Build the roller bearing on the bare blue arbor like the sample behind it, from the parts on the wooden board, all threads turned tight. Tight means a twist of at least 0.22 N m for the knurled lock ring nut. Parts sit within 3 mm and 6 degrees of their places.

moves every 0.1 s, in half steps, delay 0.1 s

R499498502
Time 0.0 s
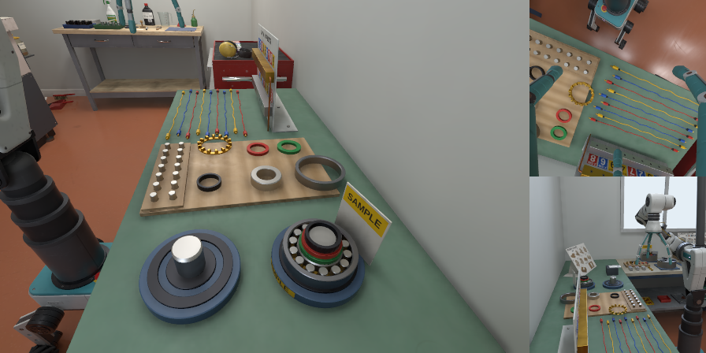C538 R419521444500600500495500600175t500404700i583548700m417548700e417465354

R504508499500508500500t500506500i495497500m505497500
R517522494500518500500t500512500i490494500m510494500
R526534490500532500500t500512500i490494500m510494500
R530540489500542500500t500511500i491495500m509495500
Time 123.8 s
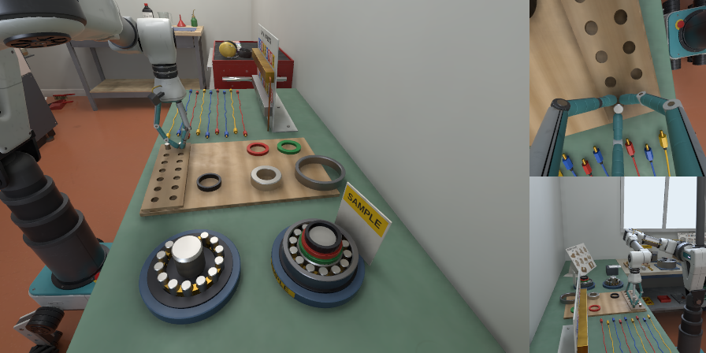C538 R437597415500600500421500561012t500493699i507504699m481511699e437501326

Ri497500501m503498501
Ri496499501m505497501
Ri495499500m506496500
Rt500502500i494499499m507496499
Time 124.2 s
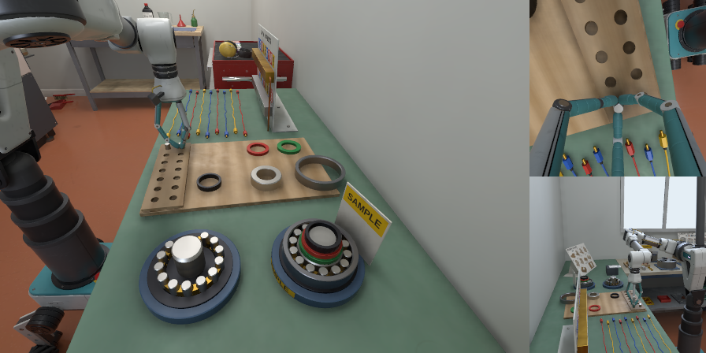C538 R437597415500600500421500561011t500493700i506503701m481511701e437501326

Rt500502499i494499497m507496497
Ri496500498m505498498
hold
hold
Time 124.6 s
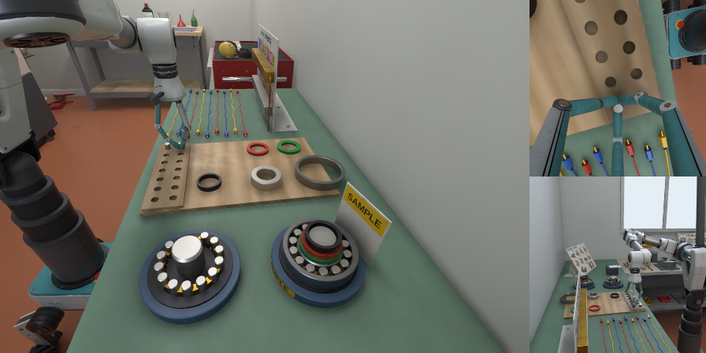C538 R437597415500600500421500561010t500494699i506503700m482510700e437501326

hold
R499478502
R500458498
R506432482500498500500
R512420458500496500500
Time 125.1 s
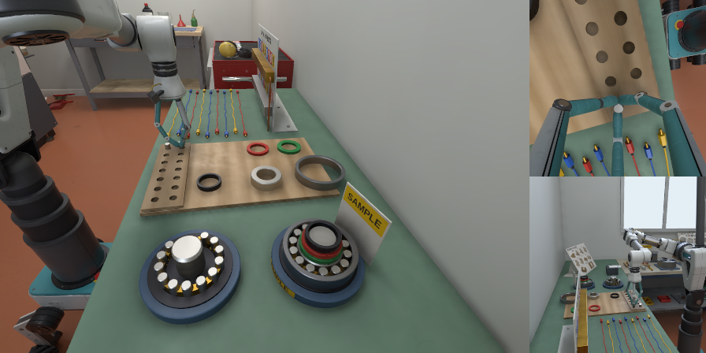C538 R437595415500600500421500561010t500494699i506504700m482510701e436500325

R525432424500494500500e475472415
R534454393498492500500e470482392
R541478373498490500500
R545492364498490500500
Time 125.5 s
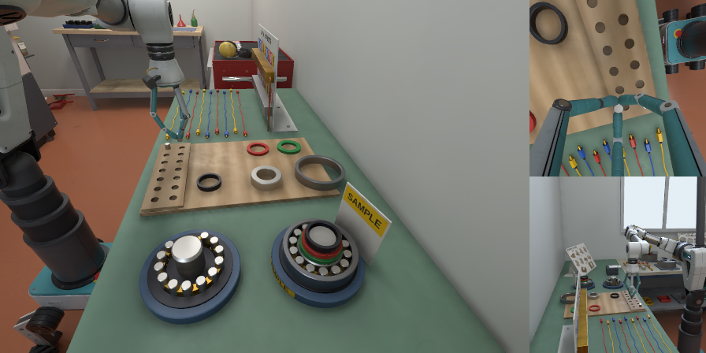C538 R441584404500600501419500559010t500494699i506504700m482510701e433495314

R547498363498490500500
R547500363500490500500e451522382
R545498364500490498500e444518388
R545498364498490499500e442520395
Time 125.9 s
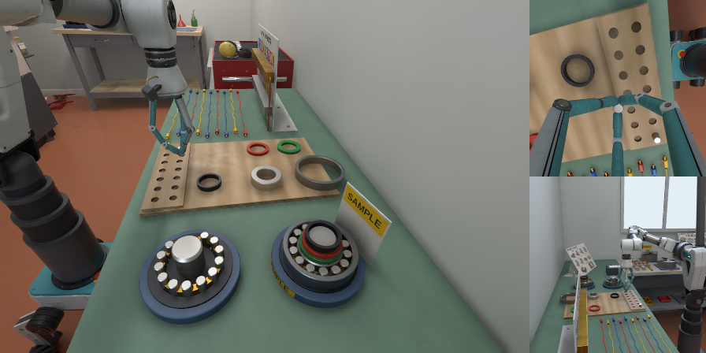C538 R449583382499600501416499554010t500494699i506504700m482510701e426498294

R545496364498492499500e442524405
R548496365498492500500e439524410
R547498363498490500500e439524418
R545498364498490500500
